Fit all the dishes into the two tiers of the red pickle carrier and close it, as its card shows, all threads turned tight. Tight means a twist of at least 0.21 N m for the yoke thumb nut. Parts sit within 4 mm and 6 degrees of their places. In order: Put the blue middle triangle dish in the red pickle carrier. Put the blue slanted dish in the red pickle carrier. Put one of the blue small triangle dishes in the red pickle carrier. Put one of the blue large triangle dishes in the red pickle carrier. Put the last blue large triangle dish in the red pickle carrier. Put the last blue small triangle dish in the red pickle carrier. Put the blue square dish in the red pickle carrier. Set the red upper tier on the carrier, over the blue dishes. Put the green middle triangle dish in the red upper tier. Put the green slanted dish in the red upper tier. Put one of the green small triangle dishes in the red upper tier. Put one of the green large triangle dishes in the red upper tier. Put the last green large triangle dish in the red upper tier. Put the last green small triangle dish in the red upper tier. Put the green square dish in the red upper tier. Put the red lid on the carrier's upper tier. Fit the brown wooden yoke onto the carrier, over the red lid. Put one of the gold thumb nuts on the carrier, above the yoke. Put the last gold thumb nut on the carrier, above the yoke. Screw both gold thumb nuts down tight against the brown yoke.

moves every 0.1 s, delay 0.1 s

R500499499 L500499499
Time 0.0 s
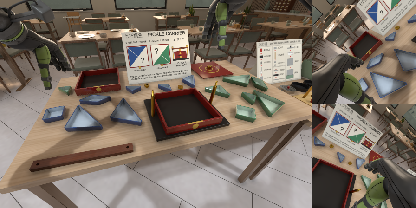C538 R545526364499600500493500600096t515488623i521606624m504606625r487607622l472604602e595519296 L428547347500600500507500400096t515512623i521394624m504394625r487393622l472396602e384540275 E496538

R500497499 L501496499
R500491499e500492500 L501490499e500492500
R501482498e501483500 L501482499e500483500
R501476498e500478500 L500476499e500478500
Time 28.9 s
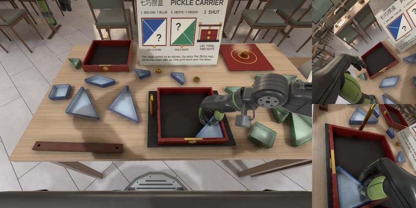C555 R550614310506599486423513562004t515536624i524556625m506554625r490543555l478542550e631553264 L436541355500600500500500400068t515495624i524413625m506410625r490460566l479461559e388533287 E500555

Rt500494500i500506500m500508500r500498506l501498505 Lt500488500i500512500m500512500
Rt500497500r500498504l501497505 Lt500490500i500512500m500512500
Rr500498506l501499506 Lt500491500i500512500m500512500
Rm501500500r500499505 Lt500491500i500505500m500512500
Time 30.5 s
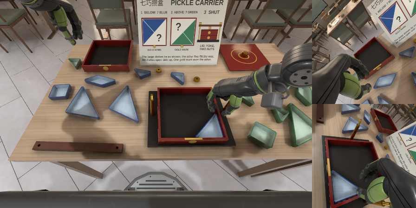C555 R554592311505599487426512566018t515530624i524563625m507563625r490540566l478539559e633548260 L437563359499600497492497400018t515470624i524437625m507437625r490460566l479461560e385543286 E500555

R532460506503511501500 L504542527495514501500
R538467507503513501500 L503543524495512501500
R543473507504514501500 L503546519496510501500
R546480508504515500500 L502547512498507501500
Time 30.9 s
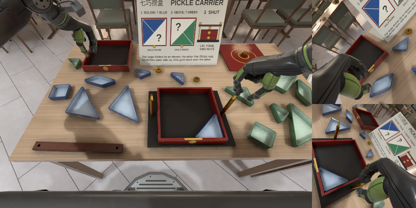C555 R566577314501600491437508577018t515530624i524563625m507563625r490540566l478539559e635547249 L438580369497599489475489404018t515470624i524437625m507437625r490460566l479461560e389550292 E500555

R546486508504514500500 L500546506499505500500
R541491507504512499500 L500541503
R534494506503511499500 L499535502500501500500e500512498
R526496505502508499500 L499528500
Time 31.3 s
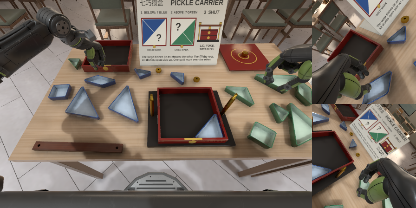C555 R588570318499600497456502590018t515530624i524563625m507563625r490540566l478539559e636549238 L438602374495599486467486407018t515470624i524437625m507437625r490460566l479461560e391558293 E500555

R518498503502505500500 L499519500
R508499501501503500500 L500509499501500500500
hold
R499499499 L499499499
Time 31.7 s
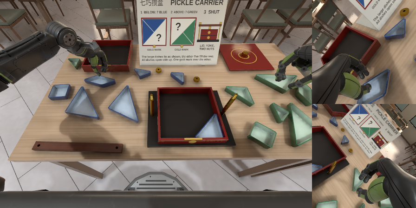C555 R595570319499600499463500593018t515530624i524563625m507563625r490540566l478539559e636550235 L438609374495599487467486407018t515470624i524437625m507437625r490460566l479461560e392561293 E500555

hold
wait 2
L499498499
R498499500 L499497498
hold
